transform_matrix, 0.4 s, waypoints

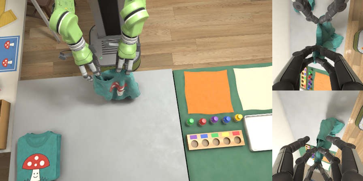R 676 -44 352, 33 22 -92, -94 -3 -34, 44, tips 18 -29 147, 18 31 147, -18 7 148, -18 -8 148. L 673 70 357, 34 -25 -91, -94 -2 -34, 0, tips 19 3 146, 18 -6 148, -18 -16 145, -18 0 144. Base. Camera 1047 91 1179, -32 3 -95, 10 100 0
right matrix: 0.099 -0.940 0.325 0.676 -0.975 -0.027 0.219 -0.044 -0.197 -0.339 -0.920 0.352; gripper: 0.044; thumb: 0.018 -0.029 0.147; index: 0.018 0.031 0.147; middle: -0.018 0.007 0.148; ring: -0.018 -0.008 0.148
left matrix: -0.063 -0.940 0.336 0.673 -0.969 -0.024 -0.247 0.070 0.240 -0.341 -0.909 0.357; gripper: 0.000; thumb: 0.019 0.003 0.146; index: 0.018 -0.006 0.148; middle: -0.018 -0.016 0.145; ring: -0.018 0.000 0.144
base: 0.000 0.000 0.000

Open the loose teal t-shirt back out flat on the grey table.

right matrix: 0.099 -0.940 0.327 0.677 -0.976 -0.027 0.218 -0.044 -0.196 -0.340 -0.920 0.352; middle: -0.018 -0.038 0.112; ring: -0.018 0.039 0.111
left matrix: -0.062 -0.939 0.337 0.673 -0.969 -0.024 -0.247 0.070 0.240 -0.342 -0.909 0.357; thumb: 0.019 -0.028 0.124; index: 0.018 0.040 0.111; middle: -0.018 0.025 0.119; ring: -0.018 -0.037 0.114
